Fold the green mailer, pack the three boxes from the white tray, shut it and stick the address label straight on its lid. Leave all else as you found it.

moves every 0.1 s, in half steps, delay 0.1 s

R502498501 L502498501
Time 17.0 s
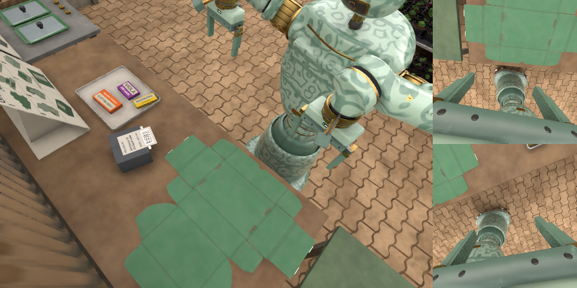C559 R515622420499600499437500578110e506592488 L569622327500600500437501577110e638582309

R502494501 L502494501
R503484502e505482504 L503484500499500502500e503488502
R503470502e511464506 L503470502e506468509
R505456504499500502500e515452506 L504456505e507448518
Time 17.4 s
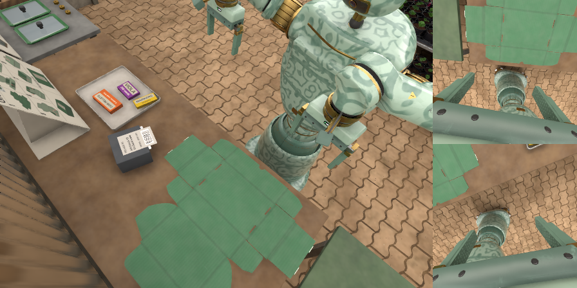C559 R515620420499600500437500578110e507591488 L569620326500600499437501577110e638581310

R503448502e515448504 L504446505e506442522
R500448500e515448504 L502446501e506444519
R500454500e512452504 L501454498e504450515
R502460501e512454504 L501460498e503454512
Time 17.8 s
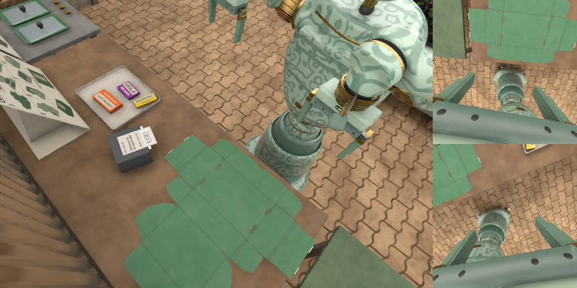C559 R516609420499600499437500578110e510580489 L569609327500600499437500577110e640570314

R502460501e510454503 L500460500e503456512
R500458500e510454503 L502460501e502456511
R500458500e510454503 L502458501e502456511
R500460500e510454503 L500458500e502456511
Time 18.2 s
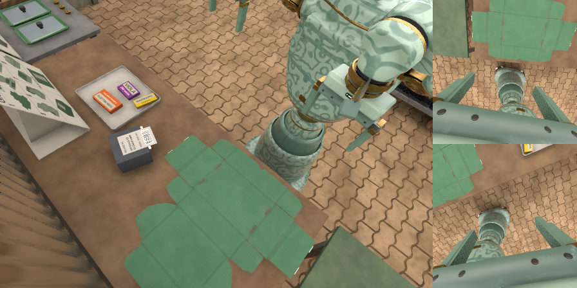C559 R515600420499600499437500578110e512570490 L569600327500600499437501577110e640560316

R500460500e509454502 L500460500e500456510
R500456500e509452502 L500458500e500454510
R500454500e512450501 L500454500500500500500e499452512
R500458500e510452500 L500458500e499456512
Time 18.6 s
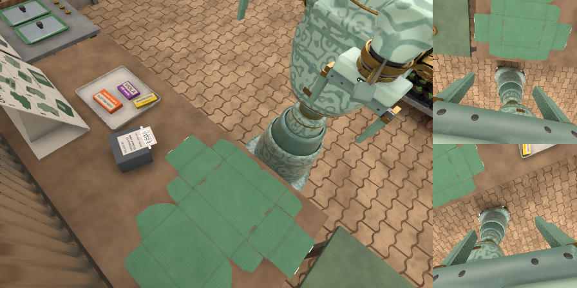C559 R515590420499600499437500578110e515557490 L569590327500600499437501577110e641548319

R500468500e507460500 L500470500e498464506
R498482499e503472502 L498484499e499476502
R498496499 L498496499500500500500
R500500500501500498500
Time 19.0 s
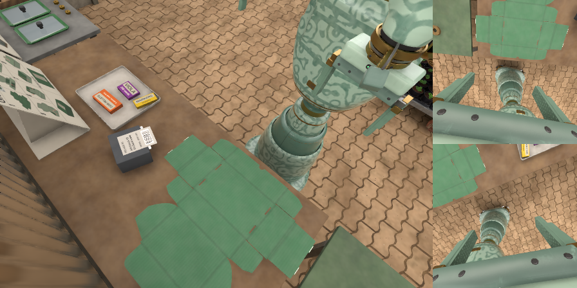C559 R515586420499600499437500578110e516551490 L569586327500600499437501577110e640542320

hold
hold
hold
R502498501
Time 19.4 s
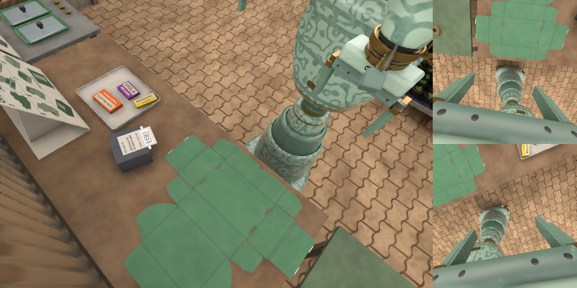C559 R515586420500600500437500577110e516551490 L569586327500600499437501577110e640543320

B503501501
B506501503
B510502505
B513502506
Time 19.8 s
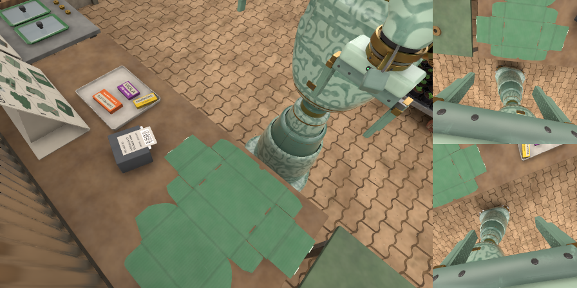C559 R514586417499600500436500577110e514551487 L568586325500600499436501577110e640542318

L501498498 B516503507
B519503508
B521504510
B523505511
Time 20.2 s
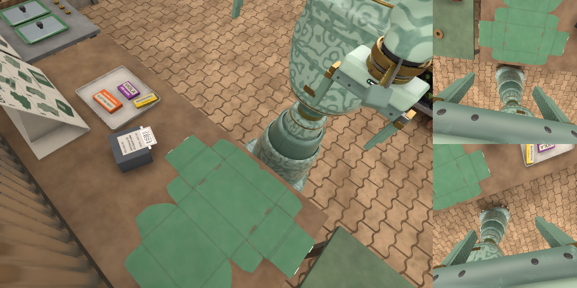C559 R509586409499600500434500575110e508551478 L566586317500600499434501575110e638542313

B525505511
B526505512
B527505513
B527505513
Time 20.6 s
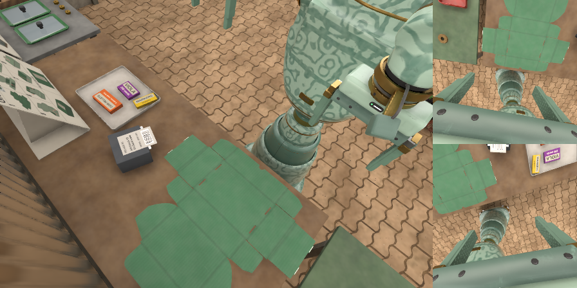C559 R504586397500600500432500573110e502551469 L563586307500600499432501573110e636542306

B527505512
B527505512
B526505511
B524505511
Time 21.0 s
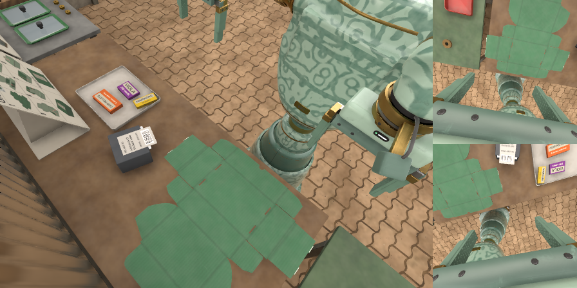C559 R497586382500600500429500571110e491551452 L560586294500600499429501570110e632542296

B522505510
B520504509
B518503508
B515503507
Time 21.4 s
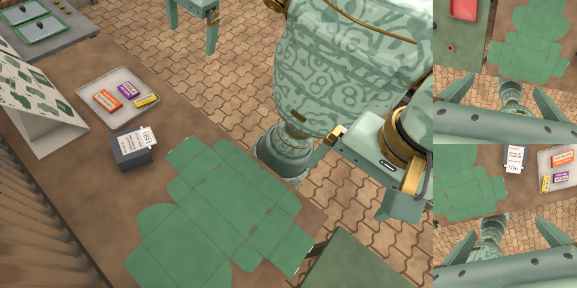C559 R494586372500600500427500569110e486551443 L559586286500600499427500569110e631542290

B512502506
B508501504
B505501502
hold
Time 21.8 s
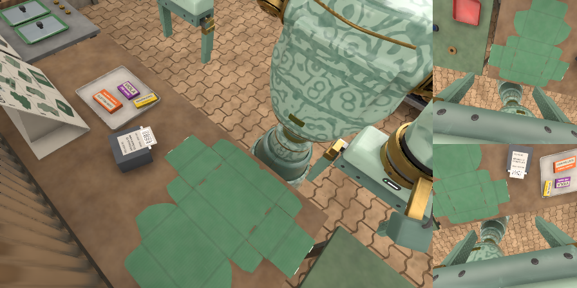C559 R491586366500600500426500568110e483551436 L558586282500600499426500567110e630542286

hold
hold
E501505
E503526
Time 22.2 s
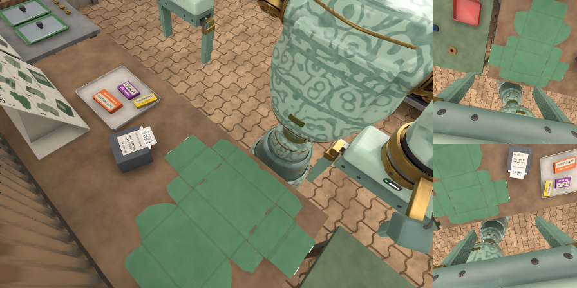C559 R491586366500600500426500568110e483551436 L558586282500600499426501567110e630542286

E506554
E509575
E509576
E507554
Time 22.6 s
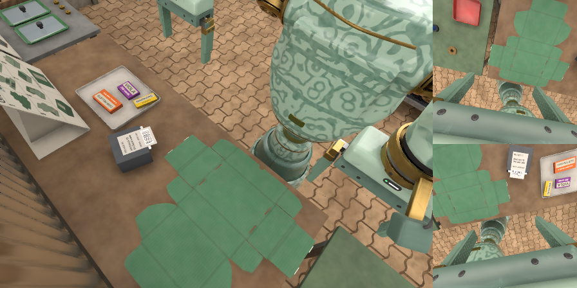C559 R491586366500600500426500568110e483551436 L558586282500600499426501567110e630542286

hold
hold
hold
hold
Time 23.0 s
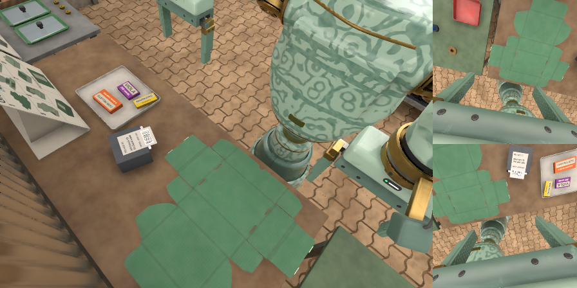C559 R491586366500600500426500568110e483551436 L558586282500600499426501567110e630542286

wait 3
Le499516490
Le495532480
Le492540477
Le491542478
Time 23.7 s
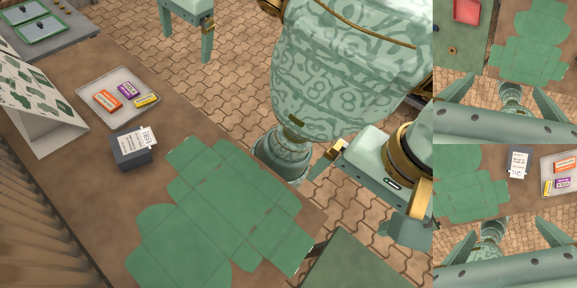C559 R491586366500600500426500568110e483551436 L558586282500600499426500567110e629546284

Le488542481
Le489534485
hold
hold
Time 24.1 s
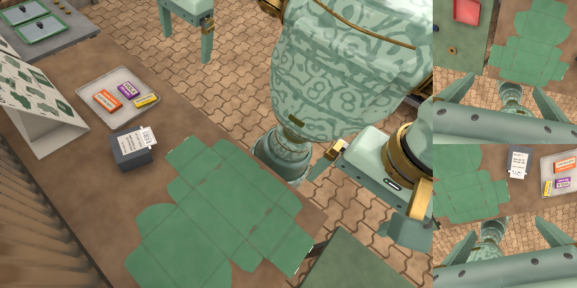C559 R491586366500600500426500568110e483551436 L558586282500600499426500568110e627554280

hold
L501500501
R503502500
R507506496499502496500
R513512493497504494500e499504499
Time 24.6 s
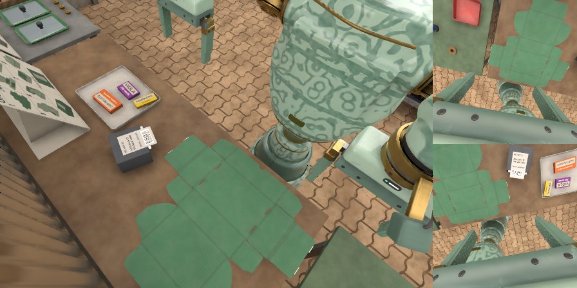C559 R492586366500600500427500568110e482551436 L558586282500600499426500568110e627554279

R520518490496504490500e497506500
R526522487496506487500e496508498
R533526483495508483500e494510497
R542532481494512479500e493514498
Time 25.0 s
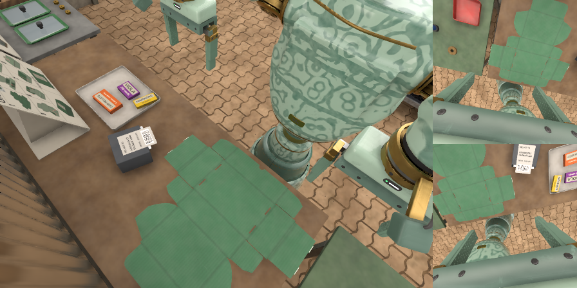C559 R495590364506600497429506570110e482552435 L558586282500600499426500568110e627554279

R552534480494514473500e493516498
R562534479494518467500e492520500
R570532476496524463500e492520497
R579526474498530456500e490524498
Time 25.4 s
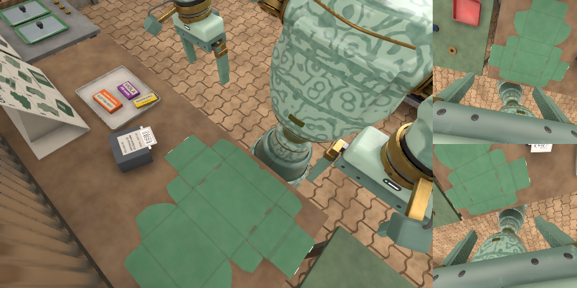C559 R506597359525597492439522576110e480555434 L558586282500600499426500568110e627554279

R586522473501536450500e490526498
R592514473507544442500e490528498
R595504470513550437500e490528501
R592494467520556430500e490530501
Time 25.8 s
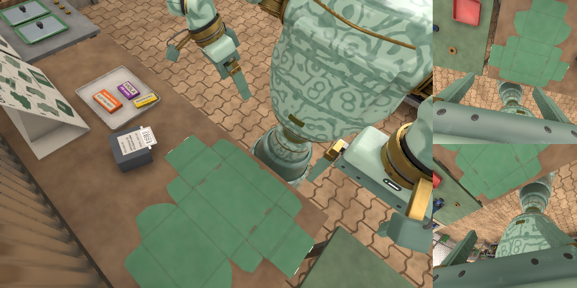C559 R526602353557580482478537590110e478562433 L558586282500600499426500568110e627554279

R584486464529560425500e490532501
R571478459536566421500e490538504
R554476453546570417500e491536502
R533476445558574412500e491536502
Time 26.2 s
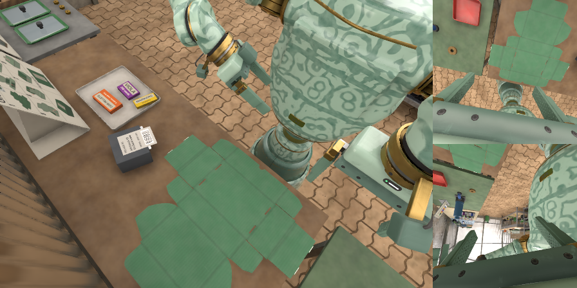C559 R541600346579552467528517594110e476567433 L558586282500600499426500568110e627554279

R508480435565578408500e493538501
R482490427571580405500
R457506423575580404500
R435522424576580403500
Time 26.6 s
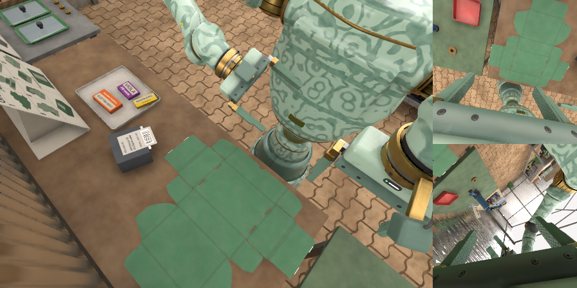C559 R543596330573519434560437549110e475575432 L558586282500600499426500568110e627554279

R420540427575580404500
R409556437573580405500
R406570451569580407500e498534486
R408582468566582409500
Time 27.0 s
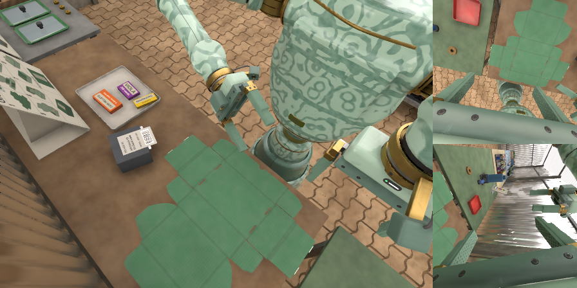C559 R528604317544520413517402486110e474581430 L558586282500600499426500568110e627554279

R414592484563582412500
R425602501559580416500
R437606520557580423500
R449606536557578429500e502530487
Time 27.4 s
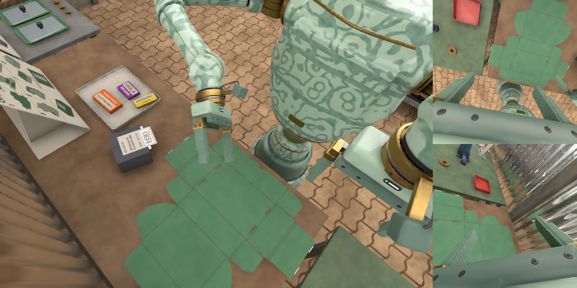C559 R510623313512544411440432458110e474588427 L558586282500600499426500568110e627554279

R464600547552576436500e503532486
R478594556551574443500e505534485
R488586560549568450500e505528487
R497576565547562457500e505528490
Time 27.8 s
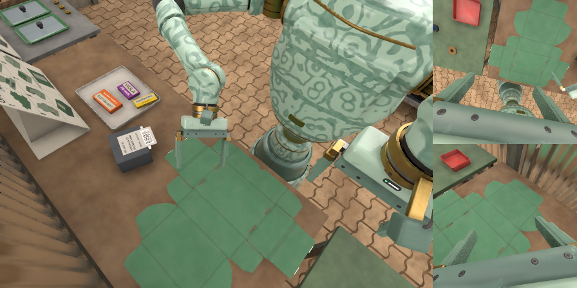C559 R502645322496574433402484488110e475595425 L558586282500600499426500568110e627554279

R504564567544558465500e505524490
R509554565542554472500e505522490
R510544561538548476500e505520490
R513536556535540482500e505520493
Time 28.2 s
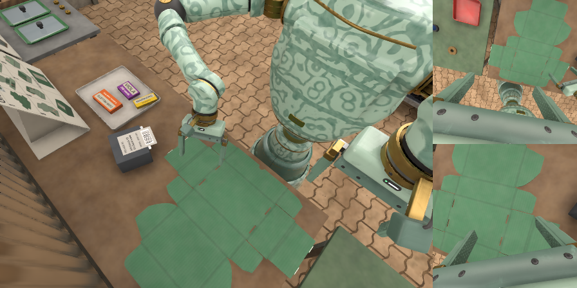C559 R502659336497592462405509531110e476600423 L558586282500600499426500568110e627554279

R513528550532534484500e505518493
R512522543527530488500e505516493
R510516537522524491500e504514496
R510512532519520494500e503510497
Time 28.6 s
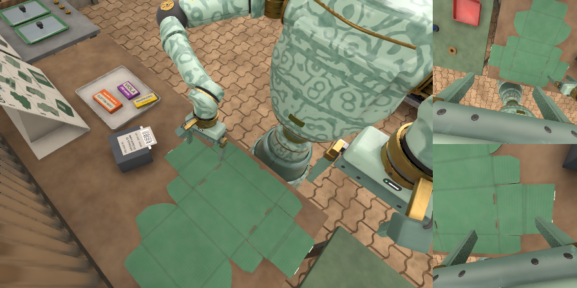C559 R505666346501599485419510557110e477604422 L558586282500600499426500568110e627554279

R508508523514514495500e503508497
R506504516510510496500e501506499
R502502509
R501500504
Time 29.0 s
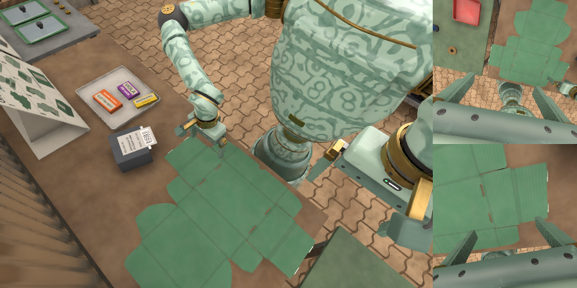C559 R506668352504600495427506568110e477606422 L558586282500600499426500568110e627554279

hold
hold
L501504501
L504536507
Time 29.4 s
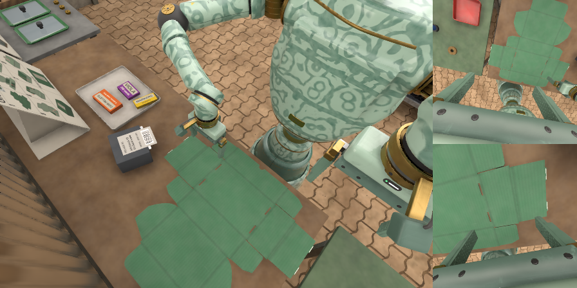C559 R506668352504600495427506568110e477606422 L558586282500600499426500568110e627554279

L508572514501500501496e514554477
L512596519
L513606518501500501497
L513612520501500501500
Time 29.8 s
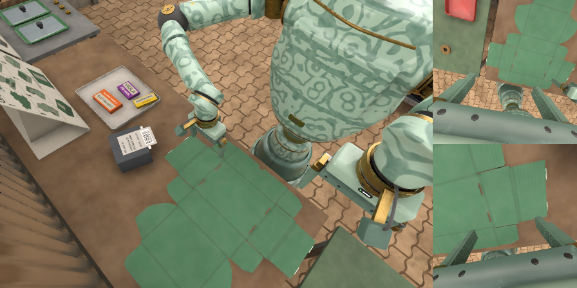C559 R506668352504600495427506568110e477606422 L560602285499600500426499568103e630564275

L513618523503500503497
L515622525e516582488
L515622525e514586492
L515622525501500501500
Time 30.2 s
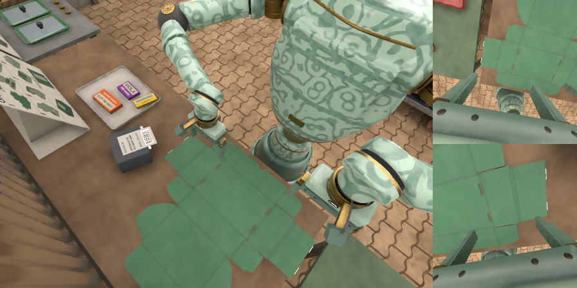C559 R506668352504600495427506568110e477606422 L562628289498600501426498568100e634580272

L513620523503500503495
L513614523
L515610522501500501500
L513600518501500501500
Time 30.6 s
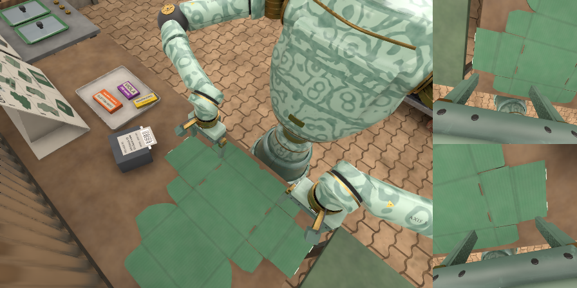C559 R506668352504600495427506568110e477606422 L565653294496600503426495567095e637596272

L511586515
L507552510501502501500
L503518506501500501497
hold
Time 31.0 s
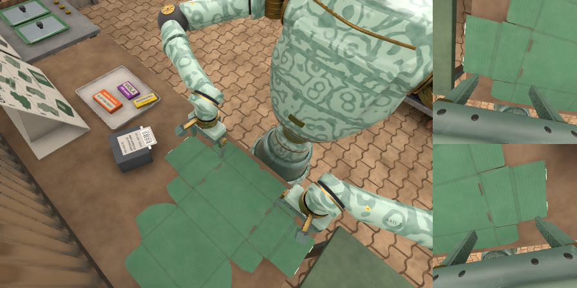C559 R506668352504600495427506568110e477606422 L567668297496600504427494568094e639607274

L500498500500500500500
hold
hold
hold
R477512469500500500497 L473510476500500500503
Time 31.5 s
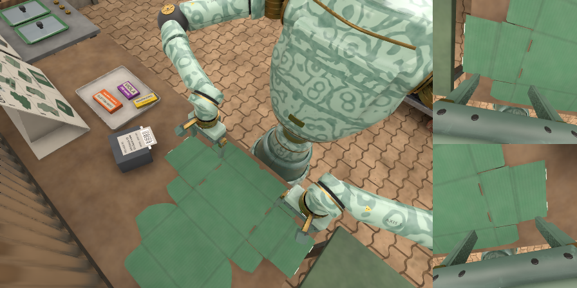C559 R506668352504600495427506568110e477606422 L566668297495600504427494568092e639607274

R454526439 L446524450499500499506
R442532425503500500496 L430532439
R442530425501500501495 L429532438
R444528427 L432530440499502501500
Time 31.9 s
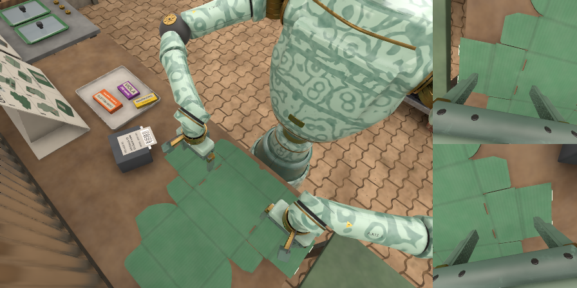C559 R497673340505600497427506568102e479609414 L555673287497600504427495568098e631609275

R446532430 L434534443499502501503
R452548436499502501500 L440548449
R461558446 L451558458
R480540469 L471540478
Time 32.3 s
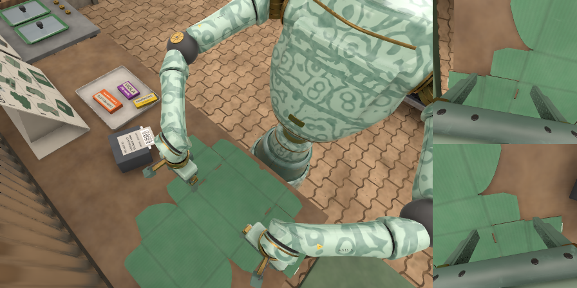C559 R485684324505600497427506568102e488614397 L540684274497600505427494568101e613615282

R495514491 L490514493
L500500500
hold
R499502499 L500502500
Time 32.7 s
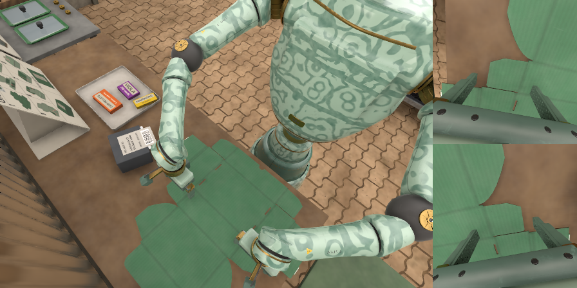C559 R485686323505600497427506568102e489615396 L539686273496600504427494568101e612616283

R500514497 L494514503
R503524497 L490526504
R503528497 L493528504
R500526500500500503500 L499524501
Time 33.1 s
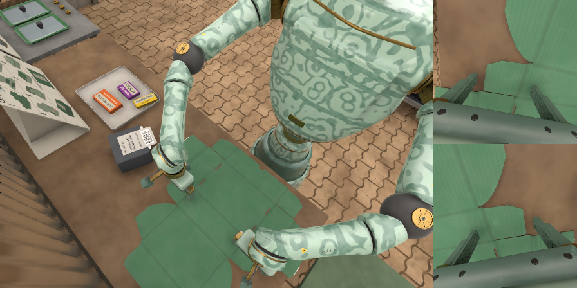C559 R485689323505600497427506568102e490617395 L538690274496600504427494568101e610618285

R501514501 L501516501497500500500
hold
hold
R501506501500500497500
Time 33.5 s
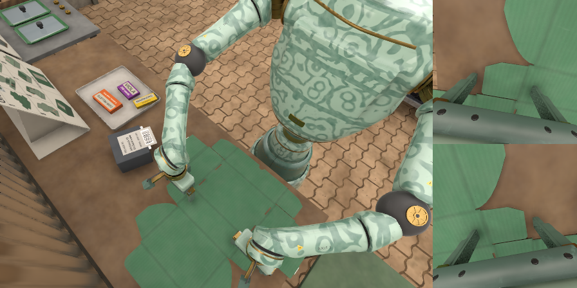C559 R485691323503600497427504568102e491618394 L538691274497600502427496568101e609619286

hold
hold
R506506495 L494508505
R512508489499500499486 L488508511504500502487
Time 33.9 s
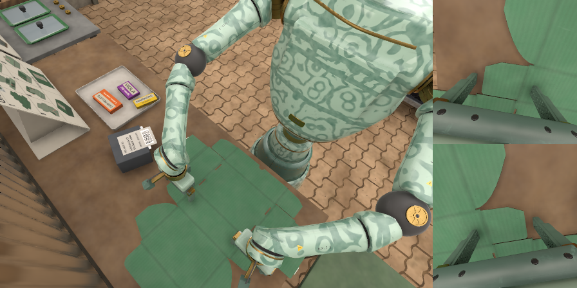C559 R485691323503600497427504568102e491618394 L538691274497600502427496568101e609619286

R515508486497500497500 L485508514
R513506488499500496492 L487508512503500503486
R509504492504500502500 L491506508496500496500
R509500492511498512492 L491502508489500488493
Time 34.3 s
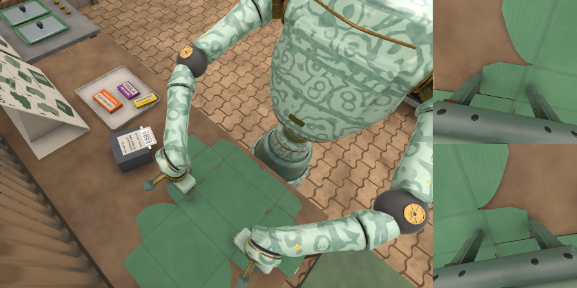C559 R486691322502600498427503568086e492618392 L537691274497600502427497568085e608619287

R507498493515498516500 L493500507485500484500
R510496493514500512500 L491498508486500485500
R513486491504500502500 L490486509496500496500
R516472488495498494500 L485474514505502506500
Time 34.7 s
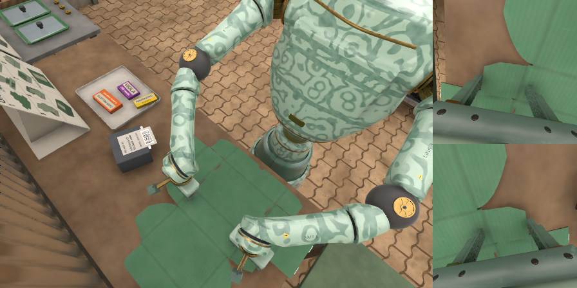C559 R485689322492599508428488568079e495616387 L537689274508599492427512567080e602616289

R523456481488498487500 L481458520512502513500
R526458481485498484500 L479456525515500516500
R512490492485500484500 L492488512515500516500
R494524508485500484496 L509524495515500516495
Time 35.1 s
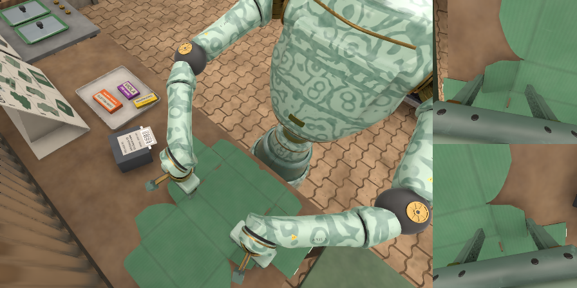C559 R487682320498600502427497568079e492613390 L535682276501600498427503568080e605614286

R478540523484500480500 L525542480519500518500
R476536527481500479494 L529536476520500519491
R493522510485500484500 L512522492515500516500
R521502484488500487495 L482504519509500513487
